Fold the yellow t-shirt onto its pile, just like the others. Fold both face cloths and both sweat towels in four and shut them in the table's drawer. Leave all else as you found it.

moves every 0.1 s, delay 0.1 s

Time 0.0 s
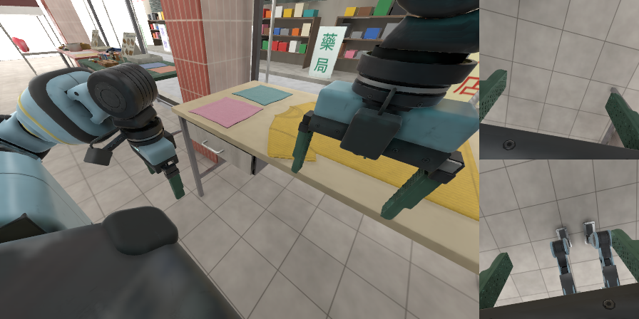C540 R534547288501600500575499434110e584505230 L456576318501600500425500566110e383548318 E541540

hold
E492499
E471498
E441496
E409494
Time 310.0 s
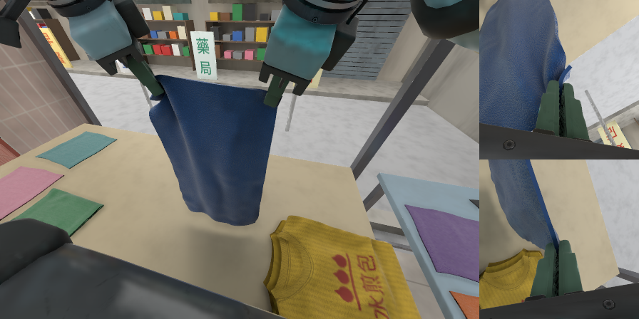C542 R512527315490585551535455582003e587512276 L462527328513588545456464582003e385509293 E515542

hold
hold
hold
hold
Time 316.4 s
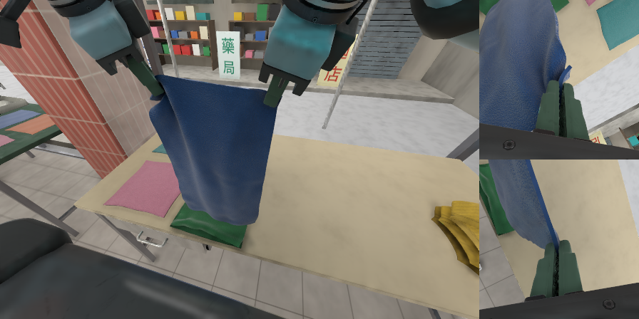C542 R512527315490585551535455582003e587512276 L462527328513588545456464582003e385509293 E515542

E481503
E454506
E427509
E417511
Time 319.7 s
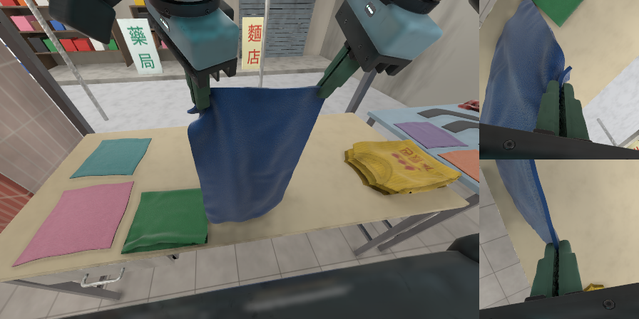C545 R538531322481592534492465593003e615520291 L485532314487593534444465575003e419493276 E492545

R516510473490498498500 L515509472490502500500
R513508471490498498500 L512508471491502500500
R509506477492499499500 L508506477493502499500e503500501
R504503488 L503503488495501499500e500499499
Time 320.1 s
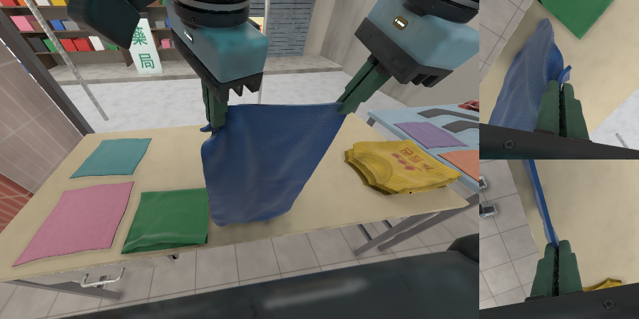C545 R544535312483596521490477597003e619522288 L491535304488597522446475580003e422494277 E492545

L500501497
hold
hold
R500500500
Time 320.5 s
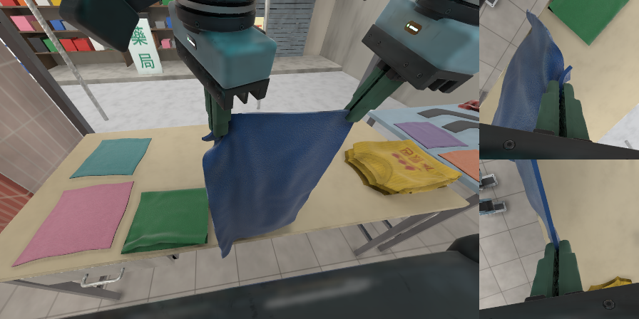C545 R545535309483597519490479597003e620522287 L491535302489597519446478581003e422493277 E492545

hold
hold
hold
hold
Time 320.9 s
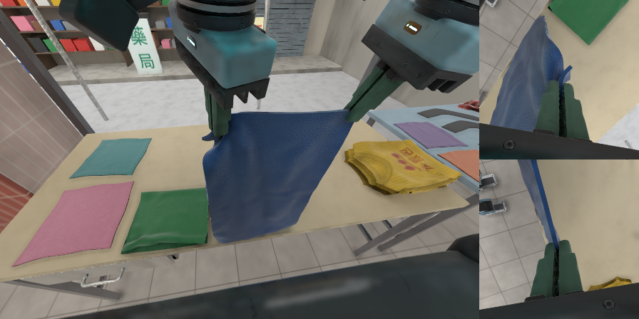C545 R545536309483597519490479597003e620522287 L491535302489597519446478581003e422493277 E492545

hold
R503504494498499499500 L503504494498500500500
R506510488495499499500 L507510488496500500500
R509516485493499499500 L509516484494500499500
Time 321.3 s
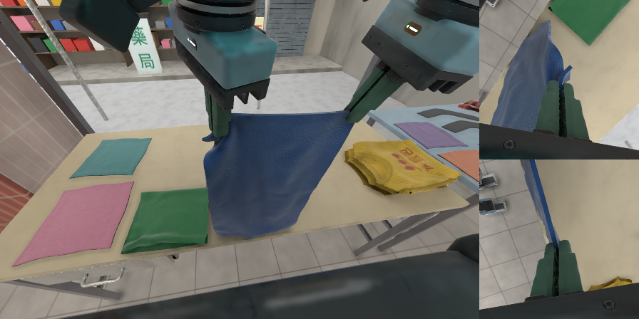C545 R545536308484597518489480597003e620522287 L492536301489598518446479581003e423493277 E492545

R510521485492498499500e511510492 L510520485493499499500
R506526491494498499500e510509492 L507525490495499499500
R503529497e508511494 L503529496
R501531500 L500531500499500500500
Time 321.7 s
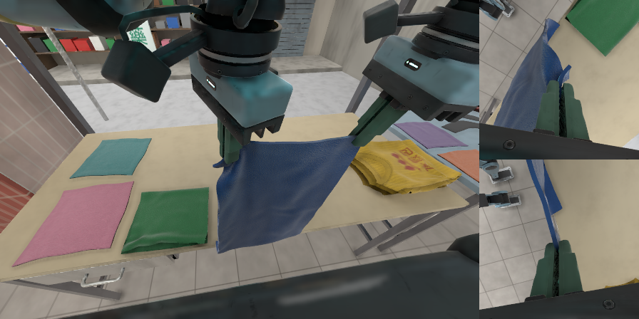C545 R548547303485599508487490599003e625528284 L495547295490599510445486582003e424498281 E492545

R501531500 L500531501
R501530500 L501530500e500509506
R500528501501501500500 L501528501501500500500
R499525507503501500500 L500524506503499500500
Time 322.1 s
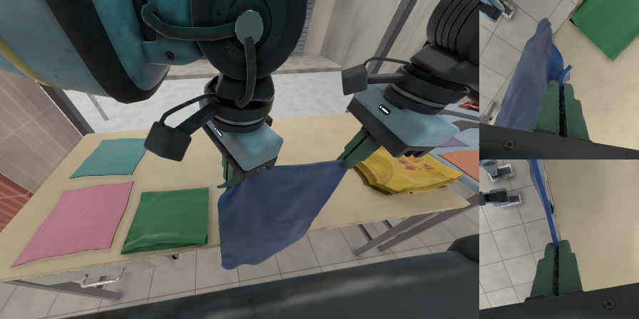C545 R549560303485598508487490599003e628533281 L495560295489599510445486582003e425503284 E492545

R499522513504501500500 L498522513504499500500
R497520520505501501500 L497520520505499500500
R496518526505500501500 L497518525505499500500
R496517530505500500500 L496517530506499500500
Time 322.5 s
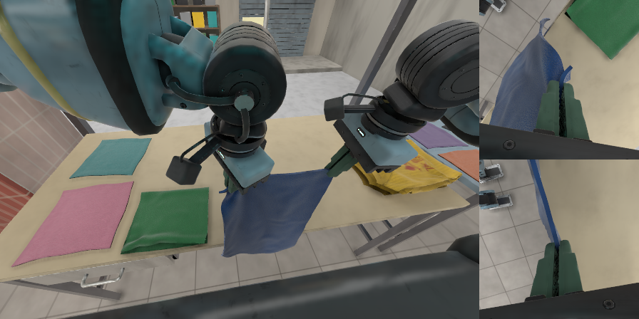C545 R548569308484598514488484598003e629537282 L495569301489598515444481581003e425506286 E492545

R496517532505501500500 L496517532506499500500e501507505
R496517531506501501500 L496517531505498500500
R496517529506501501500e497505504 L496517529505498500500
R497516527505501501500 L496517527506499500500
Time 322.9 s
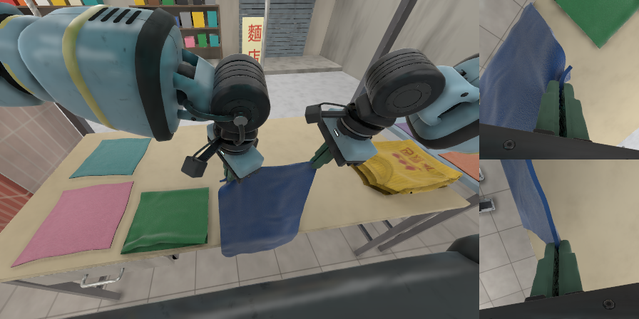C545 R546577323483596522489476597003e626541285 L493577315488597523442474577003e425511289 E492545

R496515527505500501500 L496516526505498500500
R496517526505500501500 L497517526505498499500
R497516526505501500500 L497516527505498499500
R497516526505501500500 L496516526505498500500
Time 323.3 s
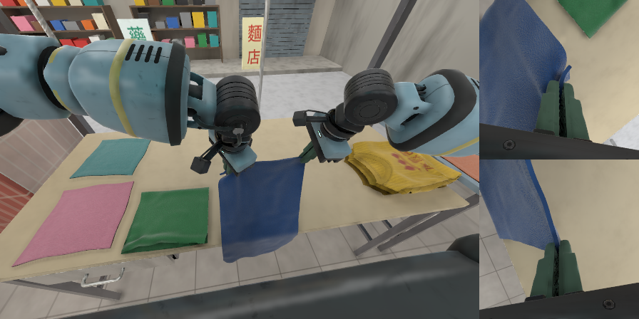C545 R544585335483594528490470595003e624545288 L491585327488595530440469574003e426516291 E492545

R496515527505501501500 L496516526505498500500
R497515527504501501500 L497515527505498500500
R497514527504500501500 L497515527505498500500
R496515527505500500500 L496514527505498499500
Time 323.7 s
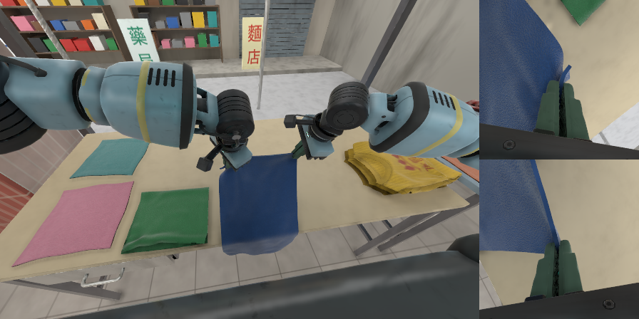C545 R543591345482593533492465593003e621548291 L490591337487593535439465570003e427520293 E492545

R496514527505501500500 L496514527504498499500
R496513527505501501500e491504507 L496514527504498499500
R496513528505501501500 L496514528505498500500
R497513528505501501500 L497513528505498500500
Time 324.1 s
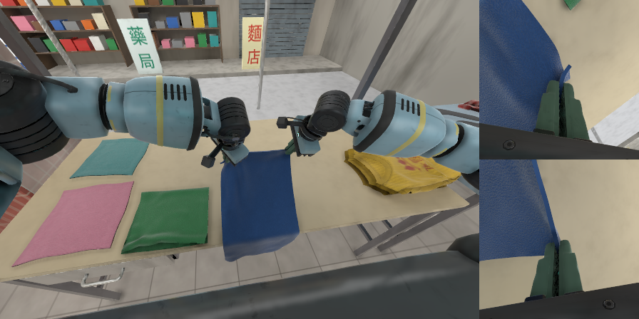C545 R541598359482590540493458591003e616551295 L488598351486590541436460566003e430527295 E492545

R497514527504500500500 L496514527504498499500
R496512527504500500500 L496513528505498499500
R495512528504501501500 L496512528505498499500
R496512528504501501500 L496512528504498499500
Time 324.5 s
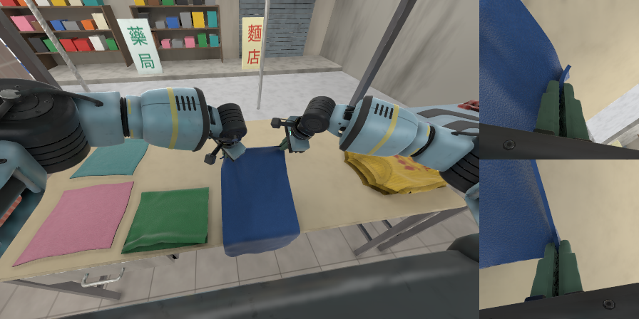C545 R540603369482588544493454588003e612554298 L486603362486588546434457562003e433532296 E492545

R497511528505501501500 L496512528504498499500
R497511529505501500500 L496512528505498499500
R496511529504500500500 L496512528505498499500
R496510529504501501500e483504509 L496511529505497499500
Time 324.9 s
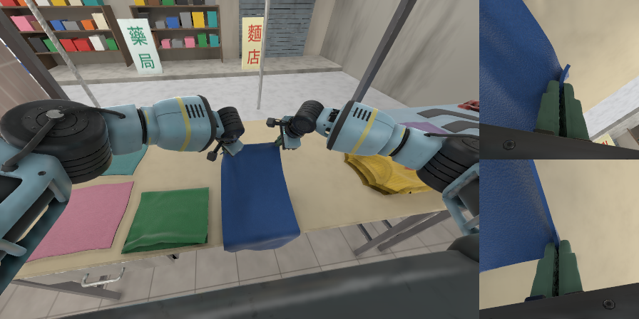C545 R538609382481585549495449586003e605558302 L485608374486585550432455557003e437539297 E492545

R496510527504501501500e483504508 L496511528505498499500
R497508522504500500500e486504507 L496508523504499500500
R498505516503500500500 L497505517503499500500
R499503508 L499503508
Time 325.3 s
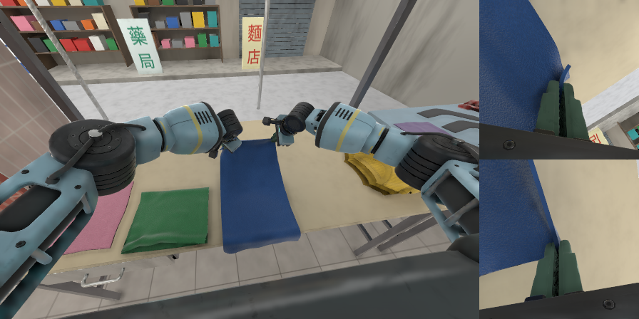C545 R536612393481582554495445583003e598559306 L483612385485582555430452553003e444547297 E492545

hold
R500500500
L500500500
hold
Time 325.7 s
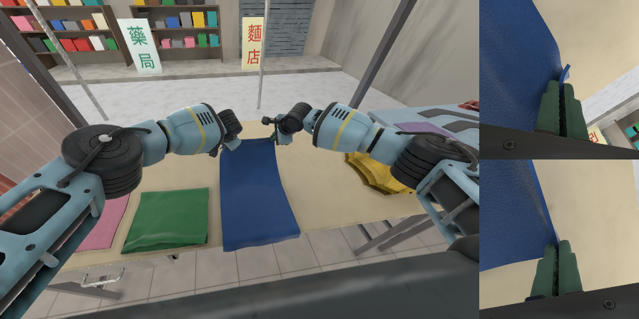C545 R536613395481582554495444583003e596560306 L483613387485581556430451552003e446549297 E492545

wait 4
L500500500500499500500
hold
hold
hold
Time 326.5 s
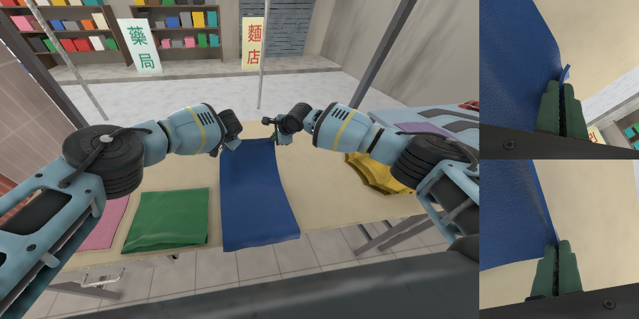C545 R536613395481582554495444583003e596560306 L483613387484581556429451551003e447549297 E492545

hold
R500496503502501501500 L499496503502499499500
R499492506504501501500 L499492506504498499500
R499487509506501501500 L499488510506497498500
R499484512508501501500 L499485512507496497500
R499482513508502501500 L497483513508496497500
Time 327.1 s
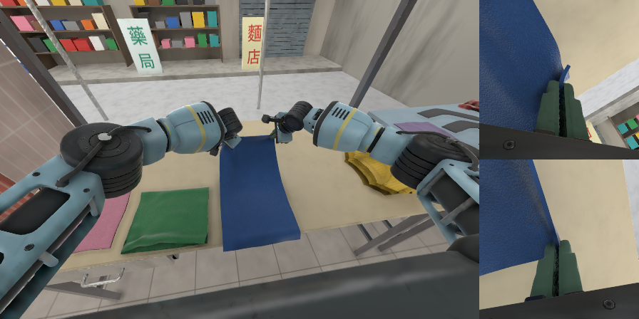C545 R536610397481579559497440580003e596559306 L483610390484579560427450547003e447548297 E492545

R498483512508502501500 L497484512508496497500
R498486510507501501500 L498487510507497498500
R499490507505501501500 L499490508505497499500
R500495504 L500495504503498499500
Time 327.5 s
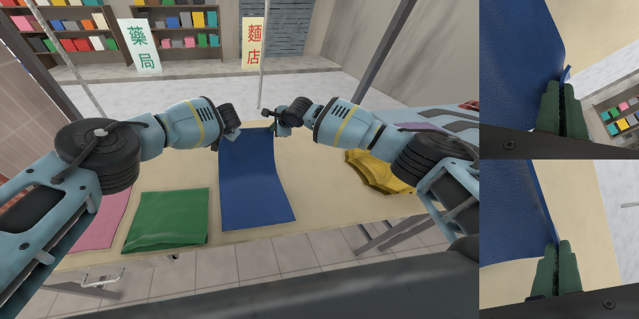C545 R535602403481571568500431572003e596558307 L482603395484572568422448536003e447545297 E492545

hold
hold
hold
R501500500
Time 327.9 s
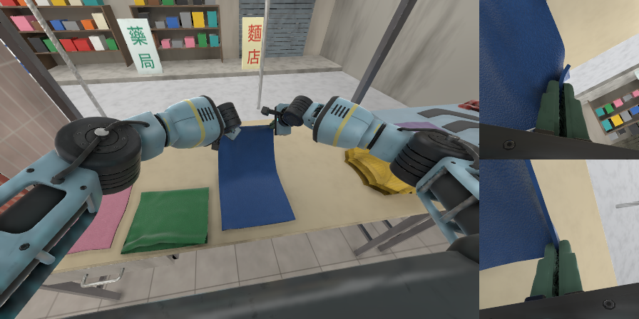C545 R535602403481570569501430571003e596558307 L482602396484570569422448534003e447545297 E492545

hold
hold
hold
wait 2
R501498494499500500500 L500498494499501501500
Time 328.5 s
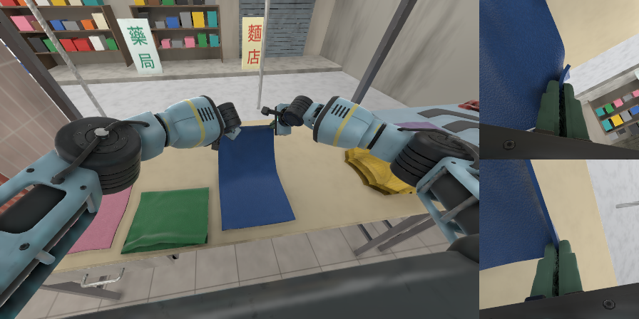C545 R535602403481570569501430572003e596558307 L482602396484570569422448534003e447545297 E492545

R502495487498499500500 L501495487497502502500
R503492479497499499500 L502491479495504503500
R504492474495499499500 L504491473493505503500
R504494471494499499500 L504493470493505503500
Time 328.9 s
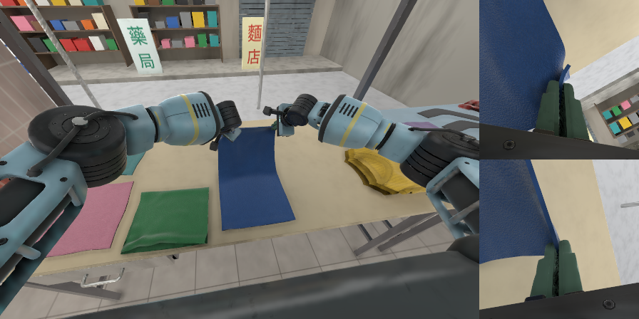C545 R536599396481573566499433574003e600557305 L482599389484574566425448541003e443541297 E492545

R504496471494499499500e516491492 L504496470493505504500
R504499471494499499500 L504498470492505504500
R505500470493499499500 L504500469492505503500e491485497
R505503469492499499500 L504502469492505503500
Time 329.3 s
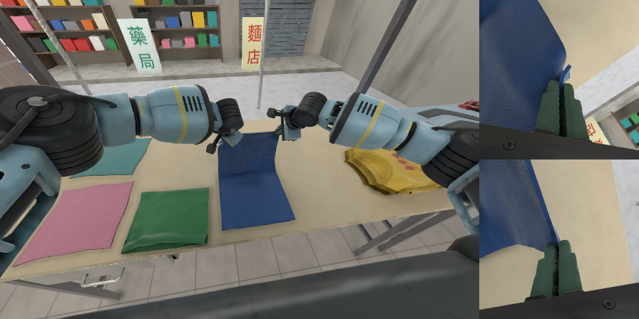C545 R538598384481579559497440580003e607554302 L484598376485580559431449552003e436534297 E492545

R504502469492499499500 L504501469491505503500
R504504469493499499500 L504503469491505503500
R504504471494499499500 L504503471493505502500
R503507472495499500500 L504507472495504502500
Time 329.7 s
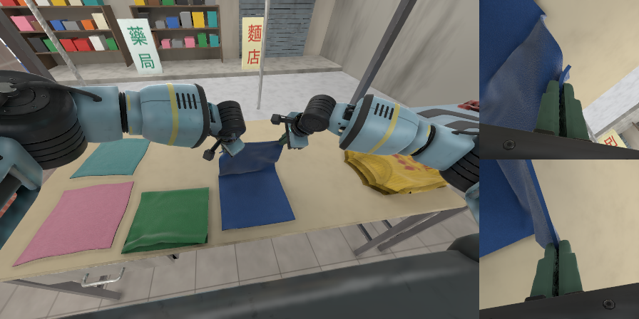C545 R540600369481585549495449586003e614553297 L486600361486586549438453564003e432528296 E492545

R503511473496499500500 L504510473496504502500
R504515474497499499500 L505514474496504501500
R504517475497500499500 L504517475496503501500
R503519476497500500500 L503519475497503502500
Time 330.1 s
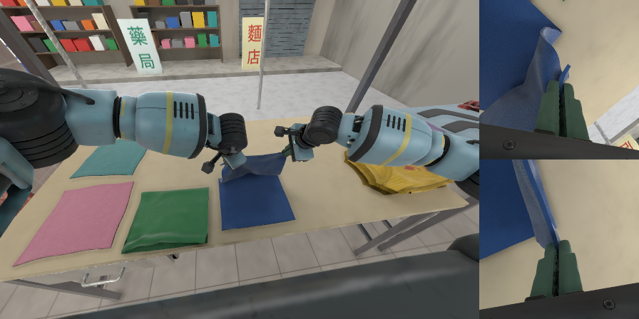C545 R541605359481587546494452588003e617555294 L488605351486588545442456569003e430528295 E492545

R503520476497499500500 L503520476497503502500
R504520477497499499500e508503493 L503520476497503501500
R503520478e507503493 L504519477497502501500
R503520479498500500500 L503519479498502501500
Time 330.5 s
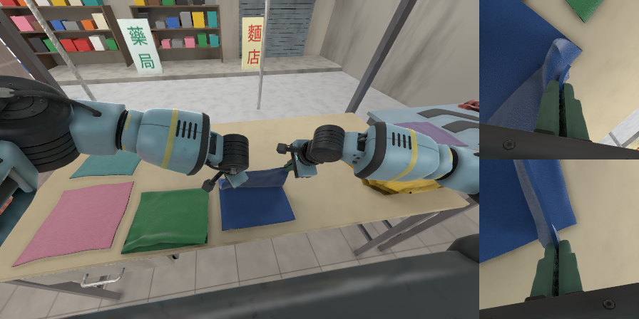C545 R543613348482589543493456589003e621557290 L489613340486590542446457573003e430530296 E492545

R503520480 L503520480498502501500
R503523480498500500500 L503523479498502500500
R503523480 L503522480498502500500
R502523481 L502523481498502501500
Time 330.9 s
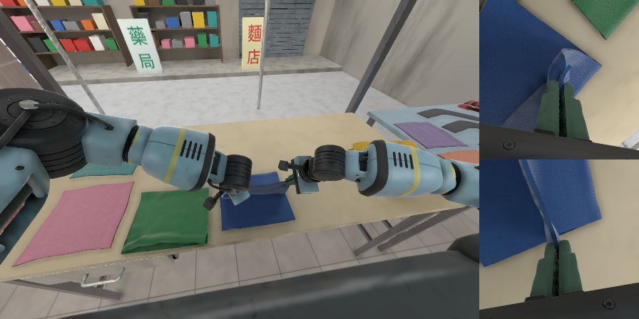C545 R544622340481589541493457590003e624560286 L490622332487590541449459575003e432534297 E492545

R502523482498500499500 L503523482499502501500
R502519486 L503519486499502500500
R502514491 L501514490
R501507495 L500507495
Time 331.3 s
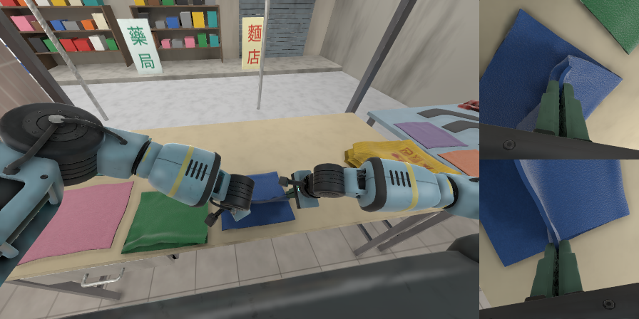C545 R545631333482590539493459591003e625564284 L491631325487591539451460577003e434540297 E492545

hold
R500500500
hold
hold
hold
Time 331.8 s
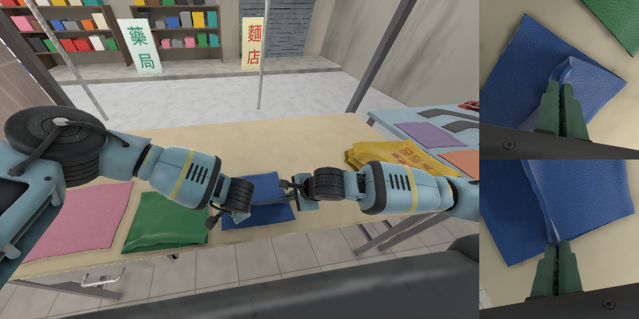C545 R545632332482590539493459591003e626565283 L491632324487591539451460578003e434541297 E492545

hold
R500501499501500500500 L500501499500502503500
R501502497502500499500 L501503498501505505500
R502505495504500498500 L501505496501508508500
R502507494505500498500 L501507494501510510500
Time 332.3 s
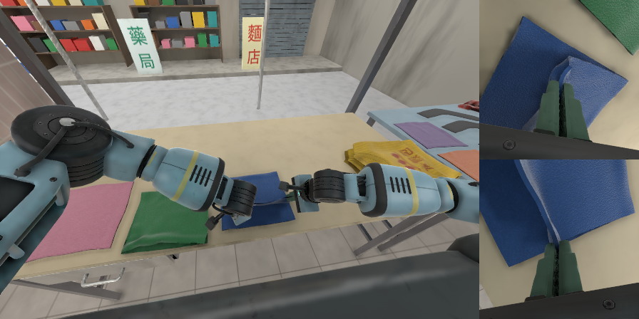C545 R545633331483589542493457590003e626565283 L491633324484590540457457579003e436541297 E492545

R503509493505500498500 L501508493501511510500
R503509492505500498500 L501509492502510510500
R502510492505501498500 L500510491502509509500
R502510491504501499500 L500511491501508508500e512509500
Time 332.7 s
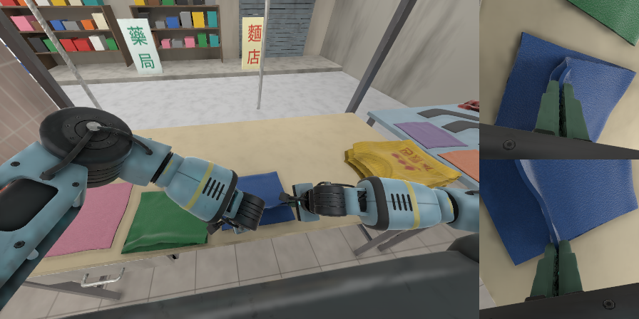C545 R546637328486586549492449586003e626569281 L492637320477586546479449584003e445542297 E492545

R503513490503500499500 L501512490500505505500e504517500
R503515489 L501513489e500518500
R502512491 L500511491e499514500
R502510493 L500509492e498513500
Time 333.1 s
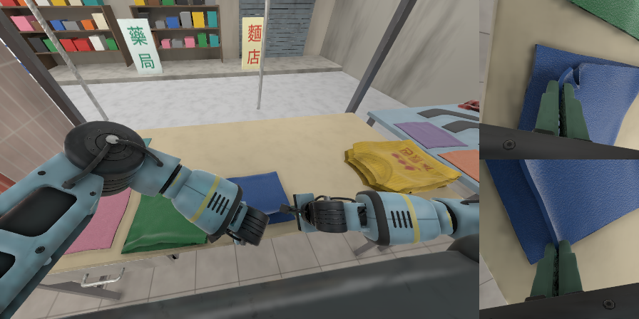C545 R547642323487585552492447584003e627571279 L492642316475585547485449584004e446547297 E492545

R501505497 L500504496
hold
hold
hold
R501499499500500500540 L500499499500500500540
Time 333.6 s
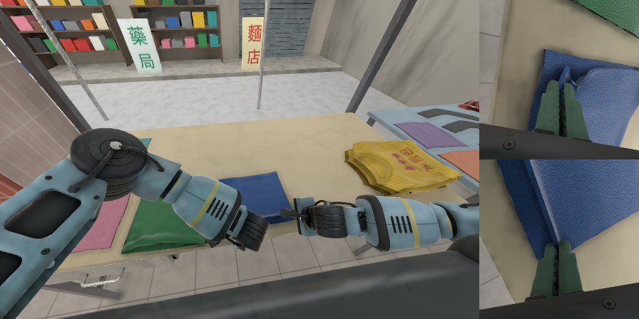C545 R548644322486585552492447584003e627572278 L492644315475585547485449584003e446550297 E492545

R501498498500500500540 L500498498500500500540
R501496497500500500538 L500497497500500500540
R500495496 L500496497500500500540
R500495497 L500496498500500500540
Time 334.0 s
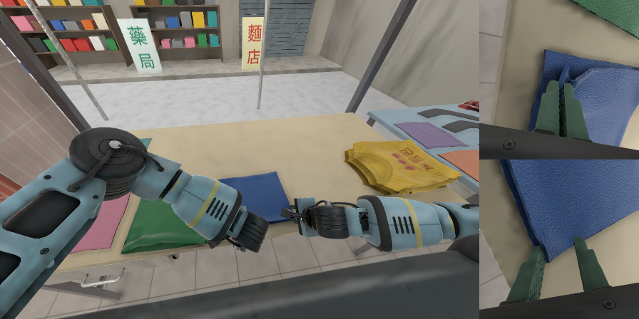C545 R548643321486585552492447585041e627572278 L492643314475585547485449584003e446550297 E492545

R501497498 L500497498500500500540
L500498499500500500528
hold
hold
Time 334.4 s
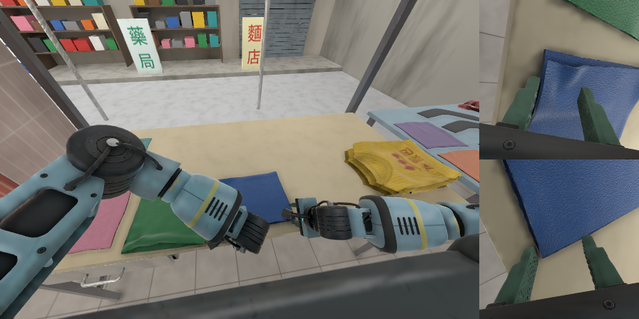C545 R548642320487585552492447584050e628571277 L492641313475585547485449584050e445549297 E492545

hold
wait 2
R501491496 L500492495
R501481491e505489499 L500483491500500499500
R502473490498500499500 L499474490500499498500
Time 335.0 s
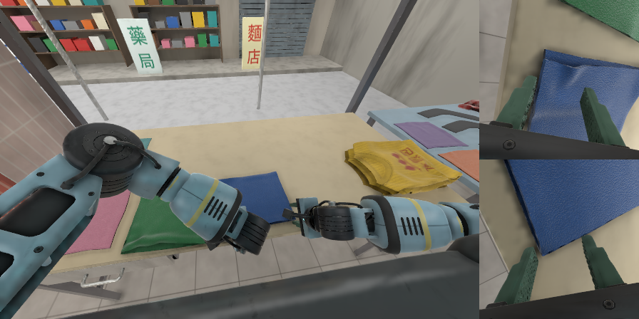C545 R548639319486585552492447584050e628571276 L492639312475585547485449584050e445548297 E492545

R503469492496500498500 L497469491498497498500
R504467496494500498500 L493468495497495496500
R507470500491500497500 L487471498496493494500
R509472503490500497500 L481473499495492493500
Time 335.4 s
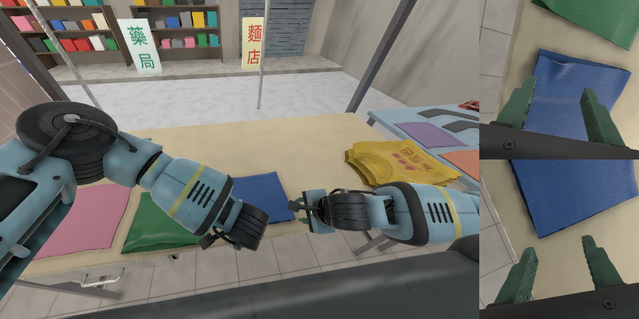C545 R550626316489588546490453588050e631564276 L490626308477587543477452585050e439539297 E492545

R510473505490500497500 L476474500495491493500
R513475508490500497500 L470475503495491493500
R515477512489500497500 L464476505495492493500
R516479517489499496500 L458478509495492493500
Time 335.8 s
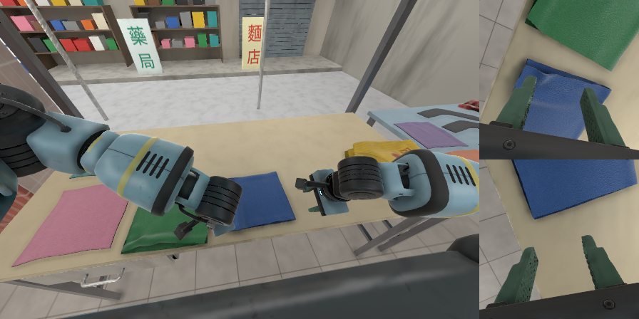C545 R555614319493595532488468594050e632556277 L478615309482592534461462584050e422532295 E492545

R516481520490499496500 L455481512495492493500
R514486518492500498500 L461486512496493495500
R511491515494500499500 L470491510497495497500
R507496509 L485495506
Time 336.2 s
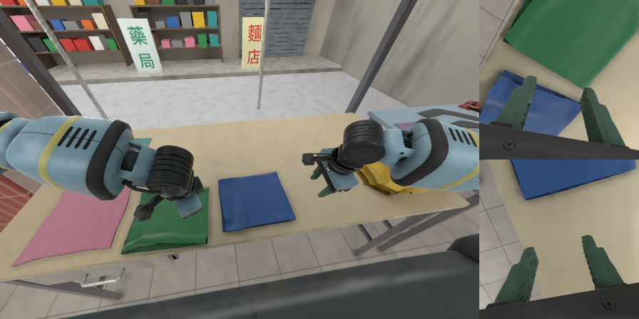C545 R562607327497598517486483597050e631552279 L460607314488596525449473581050e396528284 E492545

R503499503 L495498503
L500500501500500500500
hold
hold
L501501499500499499500
